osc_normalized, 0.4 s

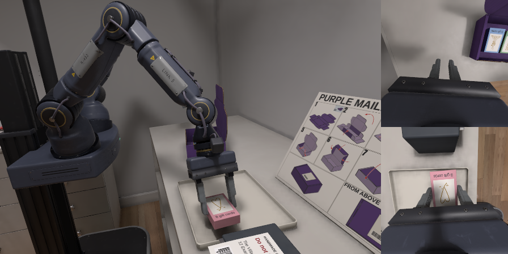R 475 -523 57, 3 -34 -94, -100 -10 0, 60. L 510 220 167, 21 -3 -98, -14 -99 0, 20. Base. Camera 355 -976 387, 14 95 -28, 98 -17 -8

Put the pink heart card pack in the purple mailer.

[0.067, 0.486, 0.284, 0.004, -0.006, 0.339, 0.05, -0.001, 0.001, 0.000, 0.000, 0.000, 0.000, 0.63, 0.000, 0.000, 0.000]
